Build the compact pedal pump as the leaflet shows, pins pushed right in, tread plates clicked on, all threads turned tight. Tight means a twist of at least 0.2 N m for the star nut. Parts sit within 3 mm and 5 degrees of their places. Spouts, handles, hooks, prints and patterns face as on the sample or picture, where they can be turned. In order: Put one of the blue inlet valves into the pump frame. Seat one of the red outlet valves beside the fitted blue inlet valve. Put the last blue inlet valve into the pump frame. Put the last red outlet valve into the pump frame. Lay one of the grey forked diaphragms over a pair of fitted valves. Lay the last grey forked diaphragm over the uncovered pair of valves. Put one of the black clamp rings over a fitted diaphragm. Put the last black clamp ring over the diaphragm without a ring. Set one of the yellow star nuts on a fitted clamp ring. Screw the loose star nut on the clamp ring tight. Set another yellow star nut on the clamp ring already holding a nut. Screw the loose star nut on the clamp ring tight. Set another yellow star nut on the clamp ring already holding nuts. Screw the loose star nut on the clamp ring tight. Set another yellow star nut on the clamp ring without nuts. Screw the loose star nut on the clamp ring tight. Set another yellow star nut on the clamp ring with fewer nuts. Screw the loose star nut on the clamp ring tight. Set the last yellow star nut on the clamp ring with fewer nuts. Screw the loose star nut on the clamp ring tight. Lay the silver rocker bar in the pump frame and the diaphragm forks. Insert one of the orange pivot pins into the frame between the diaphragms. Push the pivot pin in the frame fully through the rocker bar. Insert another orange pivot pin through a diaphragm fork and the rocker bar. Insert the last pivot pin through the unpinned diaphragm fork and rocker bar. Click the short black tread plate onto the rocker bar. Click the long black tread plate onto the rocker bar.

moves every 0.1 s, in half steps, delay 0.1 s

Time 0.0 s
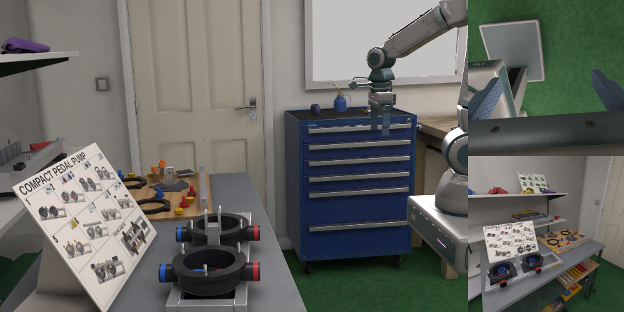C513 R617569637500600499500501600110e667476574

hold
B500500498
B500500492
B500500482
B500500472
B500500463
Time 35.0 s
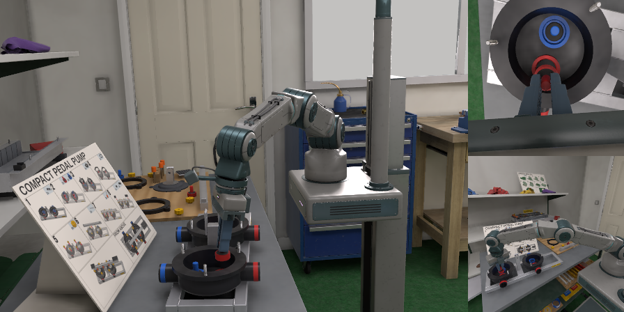C513 R490604501483599497476499597011e543538579

hold
hold
hold
R499498502
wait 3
R500512500
R500528500498498499500
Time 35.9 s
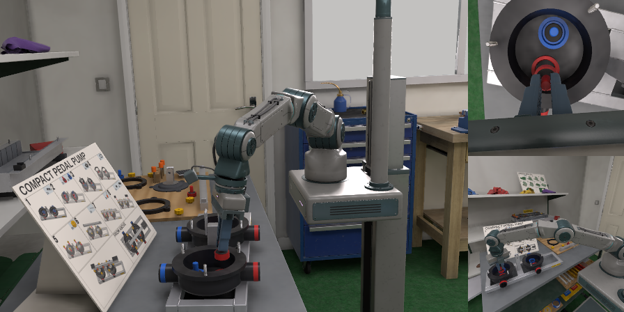C513 R490605501483599497476499597011e543539579

R501542498
R500544500
R500540500
R500532500
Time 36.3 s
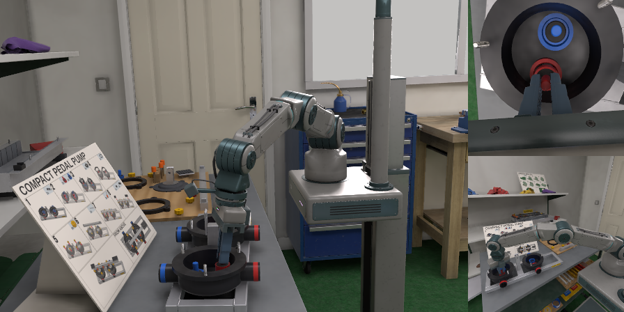C513 R490613501484599496475500597011e542541579

R500526500
R500530500
R500540500
R500550500
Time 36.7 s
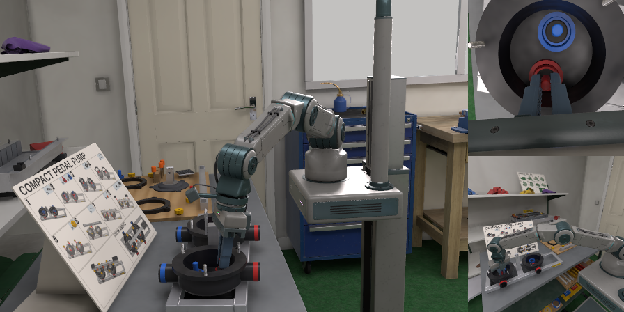C513 R490614501482598495475500597011e543541578

R500556500
R499548502
R499550502
hold
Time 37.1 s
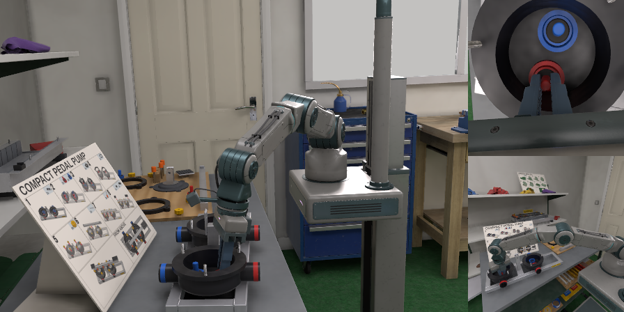C513 R490616501482598495475500597011e543542578

hold
R499526502
R499506502
R499502502
R499500502501502496510
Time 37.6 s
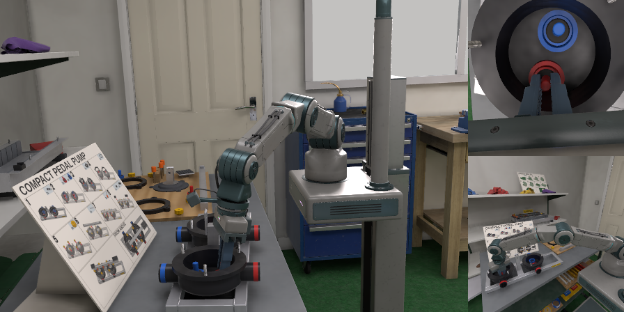C513 R490616501483598496475500597011e543542578

hold
hold
R502500501
hold
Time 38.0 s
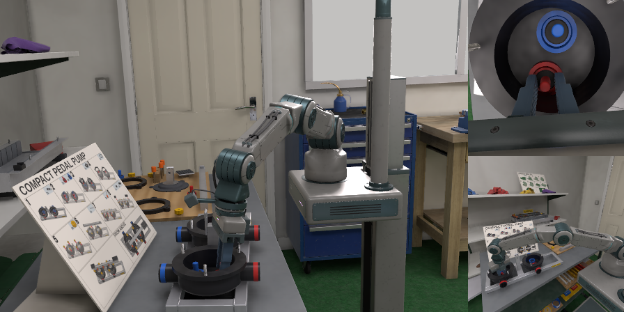C513 R490617501484599496476500597021e542542578

hold
hold
R500482500
R500464500
R499444502
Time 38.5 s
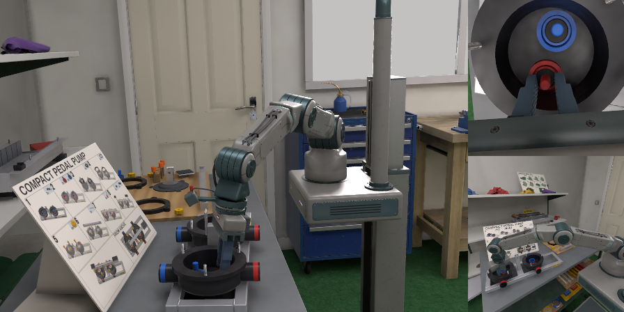C513 R490613501484599496476500597021e542541579

R498432506500500503500
R493416520
R486410537500502503500
R475418566500502503500
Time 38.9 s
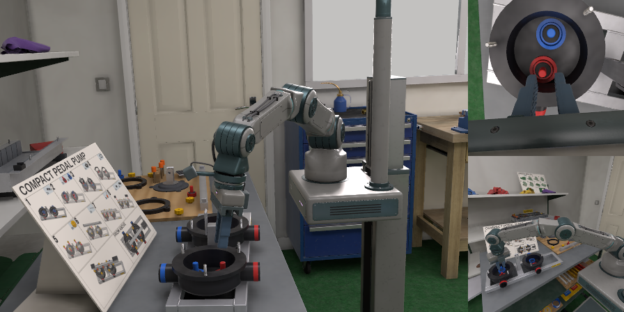C513 R489597504483598496476499597021e543531582

R466436585499502504500e518400552
R460454598499502504500
R460468602501502506500
R457480606502504504500
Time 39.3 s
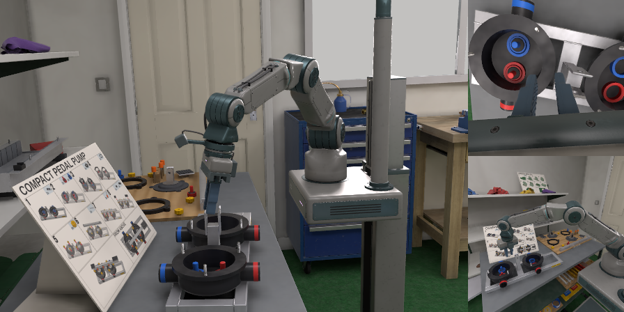C513 R481587523479598496477499597021e546512594

R457484606502504504500
R456488607501504506500
R456492607
R457494608499502504500
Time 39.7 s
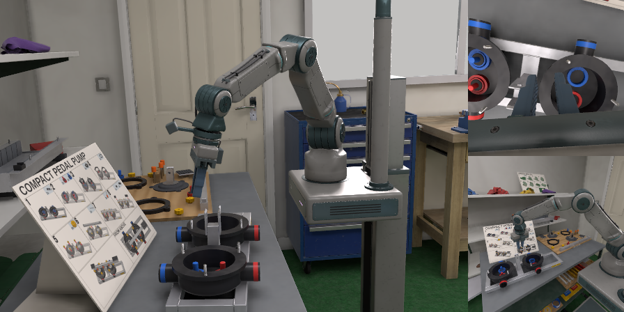C513 R472584545476597497480498598021e546500606

R456496607501504506500
R456498607501504506500
R456500607501504506500
R455500609501502506500
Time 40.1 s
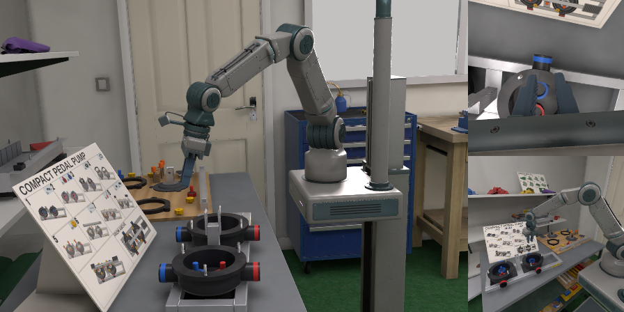C513 R463584567473596497482498598021e545493617

R457500608501502506500
R457502608499504504500
R456504607498504506503
R455502609500504507500
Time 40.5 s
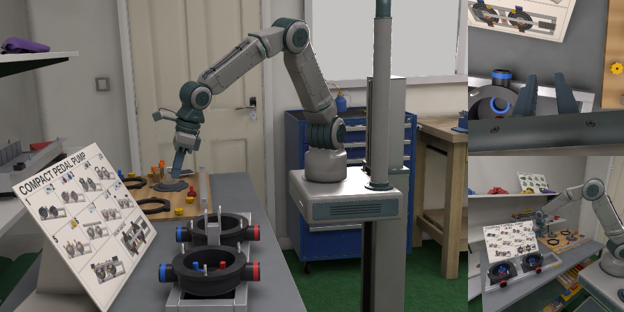C513 R454584590469595497484498599022e543489626

R457504608501504506500
R457504608501504506500
R456504607501504506500
R455504609500504507500e480498533
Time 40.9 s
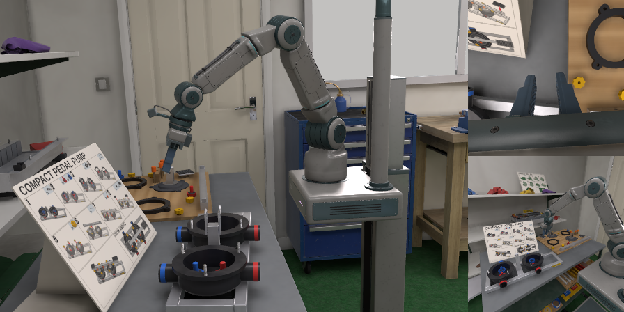C513 R445585612465594498487497599024e540487635

R456504607e479500534
R457506608499502504500
R456506607500504507500
R455506609500504507500
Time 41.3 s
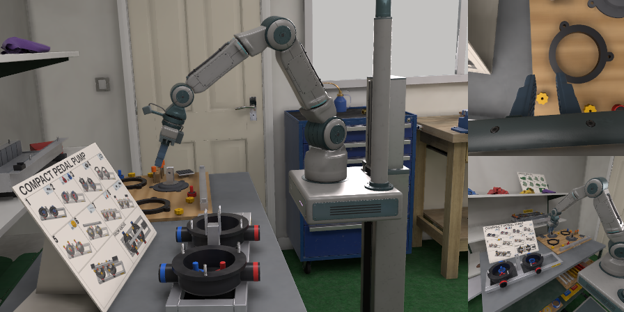C513 R436586634461592498489498599024e535488642

R456506607500502507500
R457508608498504506500
R457508608498504506500
R456508607501504506500
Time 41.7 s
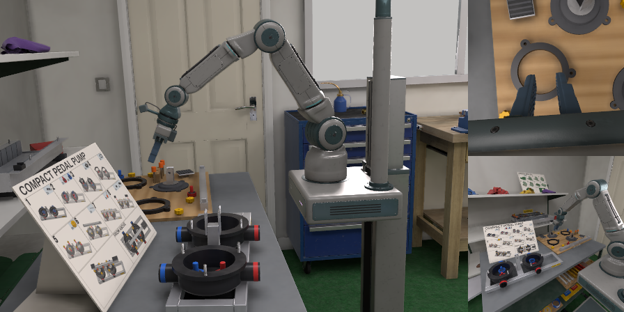C513 R428588656457590498492498600024e528490652

R456508607501502506500
R456510607500502507500
R457510608498504506500
R457510608498504506500
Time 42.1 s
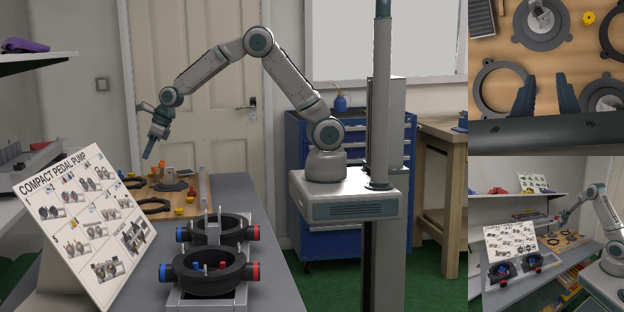C513 R419590678453588499494498600024e521494664

R459510607498502506500
R459514607500502507500
R459514607501502506500
R457516606499504504500
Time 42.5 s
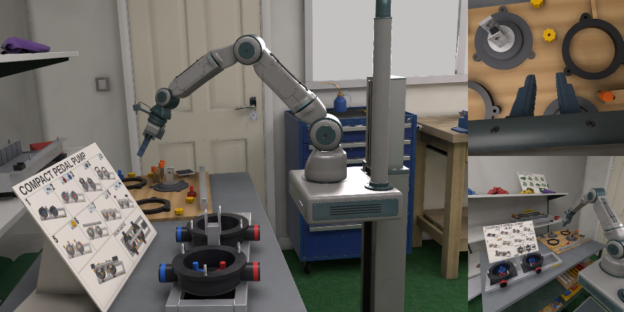C513 R410593700450587499496499600024e514501677

R456516607499504504500
R459520607498502506500
R460522605500502507500
R460526605
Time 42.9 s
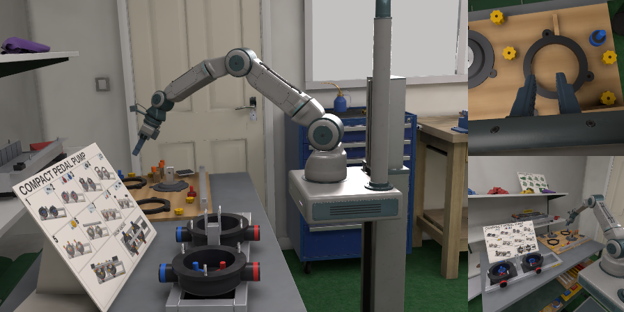C513 R401597722447585499498499600024e507513690

R459530600499502504500
R464538590499502504500
R471540578499504504500
R481538551
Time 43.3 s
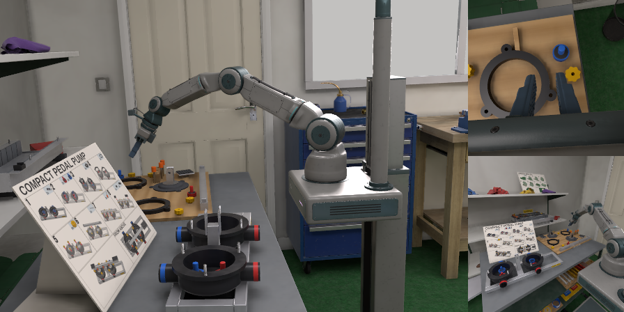C513 R394604741445584499499500600024e501531701

R489532527500502503500
R496518509
hold
hold
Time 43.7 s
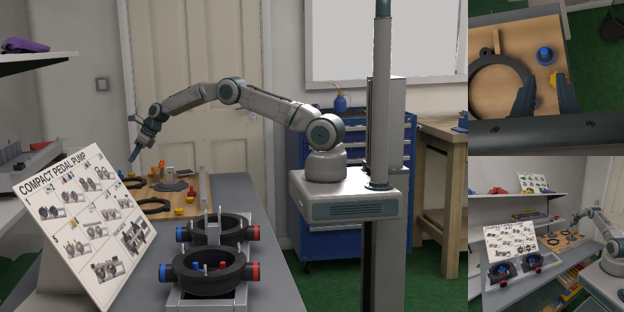C513 R392608745444583500500500600024e499536704

hold
hold
hold
R501500498
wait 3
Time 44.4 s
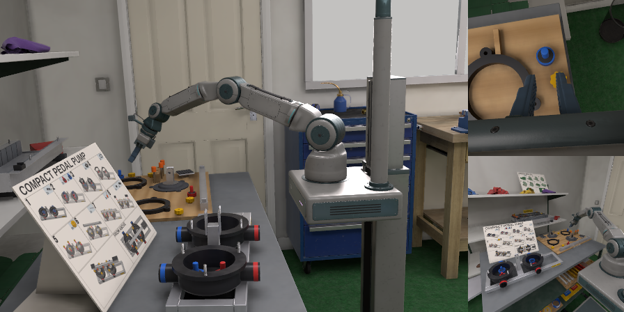C513 R392608744444583500500500600024e500536704

B501500500
B506500500
B513500500
B515500500
hold
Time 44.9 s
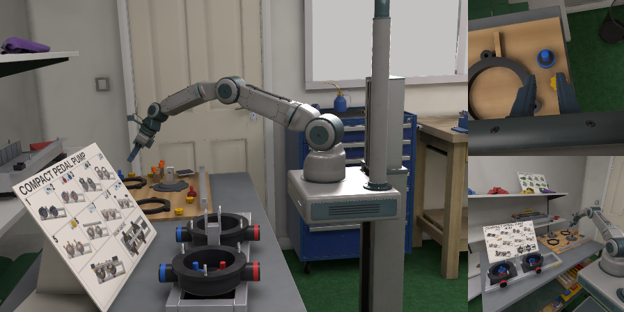C513 R389608744444583500500500600024e496536704

hold
hold
hold
hold
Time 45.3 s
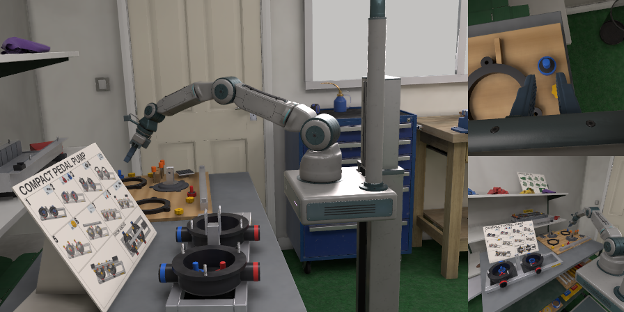C513 R388608744444583500500500600024e495536704

hold
hold
hold
R493510500
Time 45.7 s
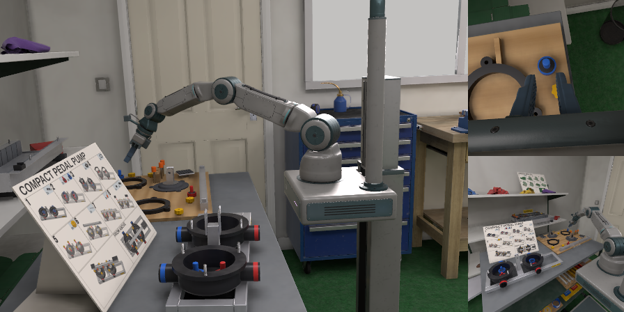C513 R388608744444583500500500600024e495536704

R486524499
R474540501
R469548501
R472546501
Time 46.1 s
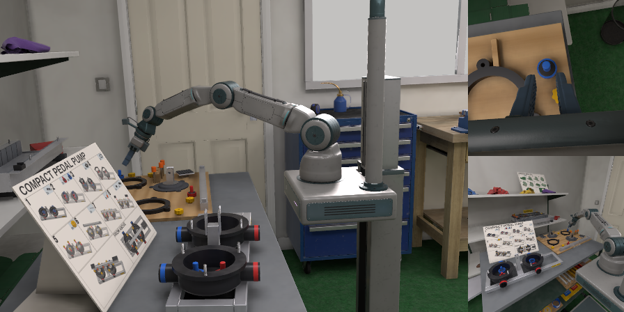C513 R384614744444583500500500600024e491546704

R477536500
R487522500
R492514501
hold
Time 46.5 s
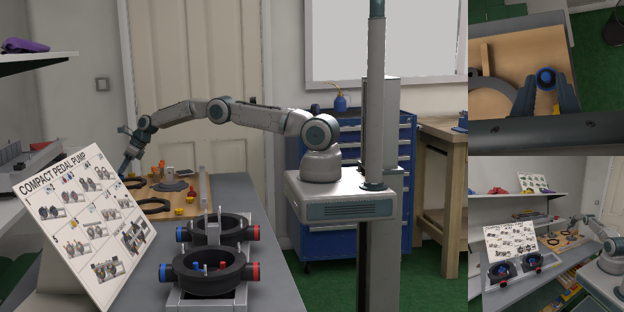C513 R380621744444583500500500600024e489555704

hold
R498498499
R500498500500500500476
R500500500
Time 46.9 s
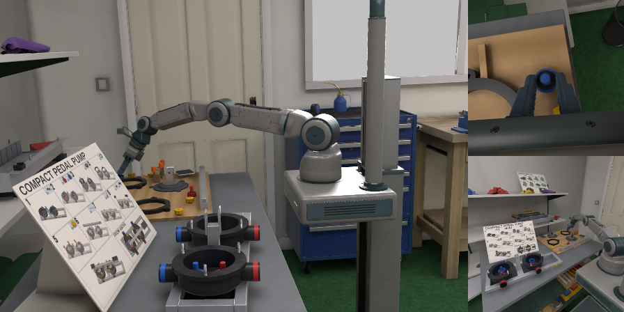C513 R380621744444583500500500600021e489556704

hold
hold
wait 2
R500484500
R501466498
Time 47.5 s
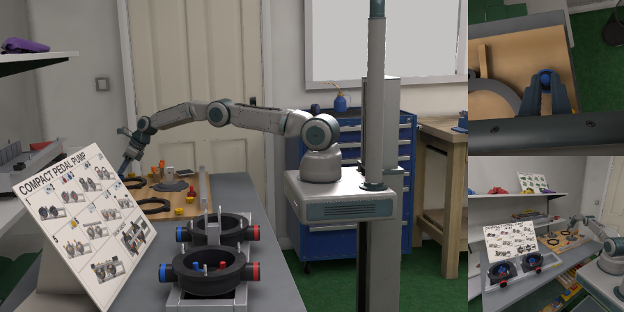C513 R380620744444583500500500600011e489556704

R507450488
R513446473
R524444448
R537452425
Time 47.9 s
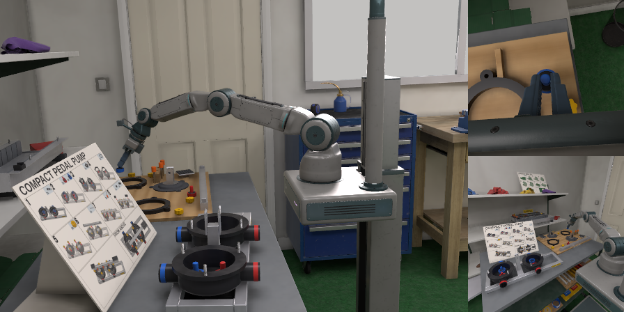C513 R382610739444583500500500600011e492540701

R548460408
R551468403
R552476402
R554480400
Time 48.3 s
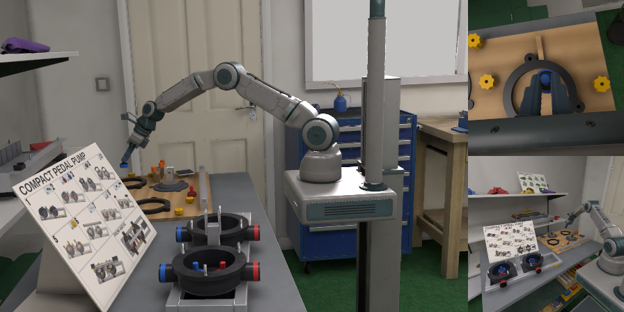C513 R392603720444583500500500600011e500517691

R554482400
R552484399
R551488400
R551488400
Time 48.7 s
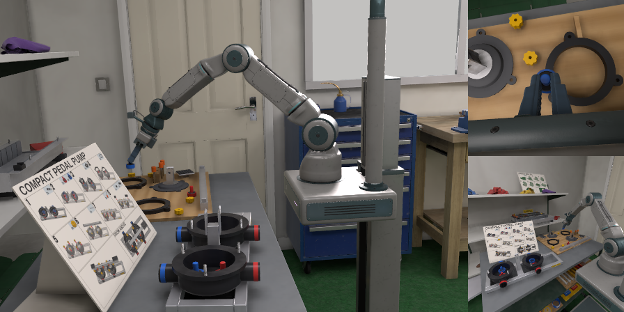C513 R403599699444583500500500600011e508504680

R554488400
R554490400
R554492400
R552492399
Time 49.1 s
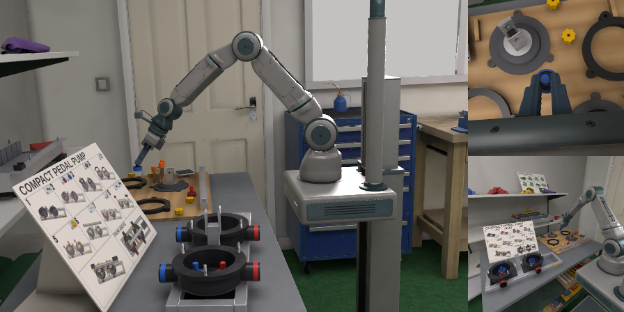C513 R414597679444583500500500600011e516495668

R552492399
R552494399
R552496399
R555496398
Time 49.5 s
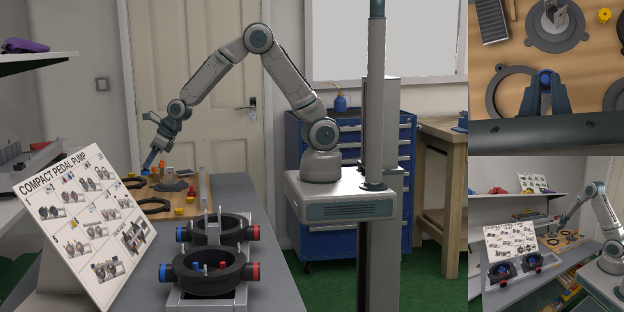C513 R425596658444583500500500600011e524489654

R555496398
R552496399
R552498399
R553498397
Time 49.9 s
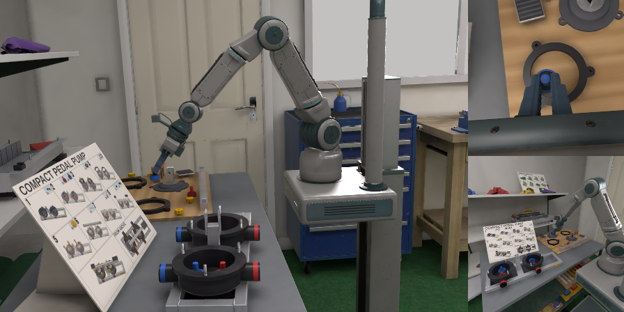C513 R436595638444583500500500600011e534487638

R554500396
R553500397
R553502397501498498500
R556502397
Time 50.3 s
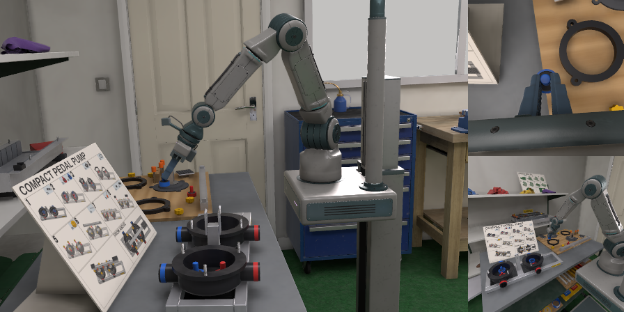C513 R447595617444583501500499600011e546488623

R556502397
R555504398e566524430
R553506397e567530433
R553506397e566532437
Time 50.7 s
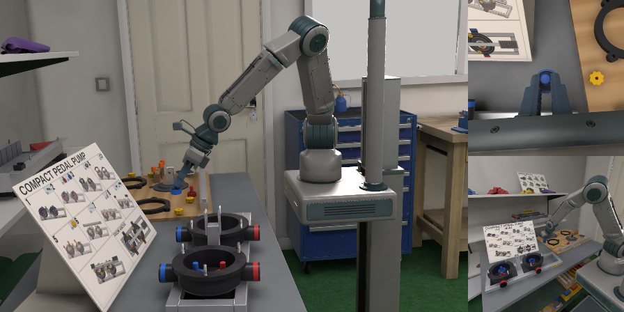C513 R458595596444583501500499600011e559493609

R555508398e565534441
R554508400e562536445
R552512402e559542449
R552514402e555544454
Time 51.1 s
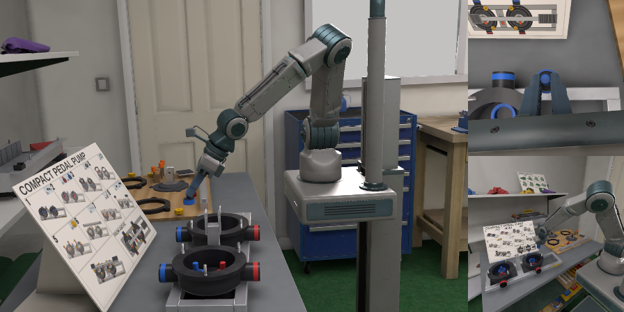C513 R469597576444583501500499600011e572501597

R548518411e549544459
R542520422e540540465
R530522445e523530473
R518520466498500499500e512520481
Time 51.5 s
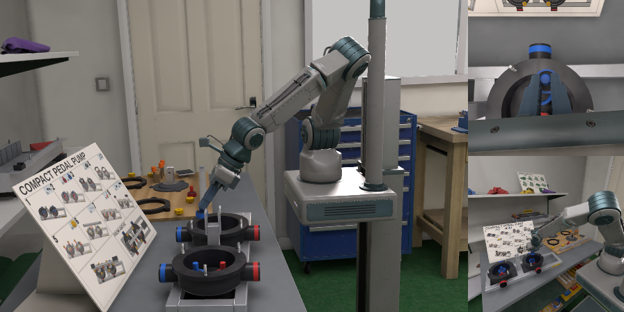C513 R477601559444583501500499600011e581509589

R508514486
hold
hold
hold
hold
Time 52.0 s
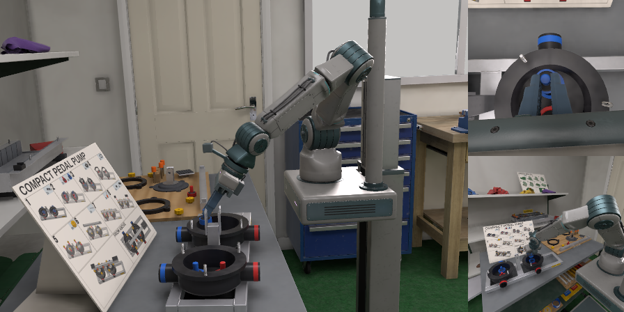C513 R478603558444583500500500600011e581510588

R499512504
R501524506
R501538506
R502542504
